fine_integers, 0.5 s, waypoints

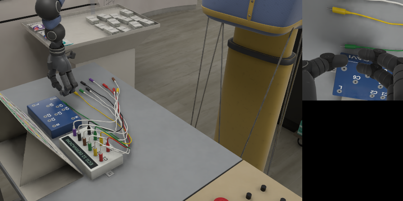R 682 -484 70, 0 0 -100, -2 100 0, 16, tips 0 -20 159, 15 19 160, -15 18 160. Base. Camera 1382 607 836, -64 -55 -54, -67 75 3
68194,-48443,6961,304,-31369,-9,1596,0,-1999,15861,1517,1871,16018,-1517,1823,16016,0,0,0

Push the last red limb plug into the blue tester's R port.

66287,-46697,1107,439,-31414,65,1601,0,-1971,15902,1517,1888,16030,-1517,1818,16023,3,2,5
